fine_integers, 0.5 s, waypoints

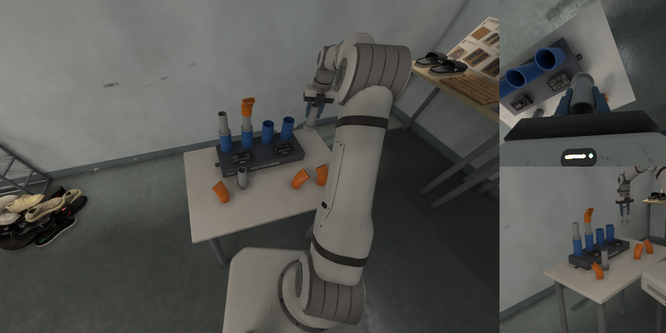R 689 -71 249, -1 0 -100, -8 -100 0, 36. Base. Camera -1 155 753, 62 4 -79, 6 -100 0
68933,-7054,24890,-31369,1211,109,3584,0,0,0

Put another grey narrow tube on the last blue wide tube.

75654,1088,25287,-30910,-5144,131,2629,8,2,0
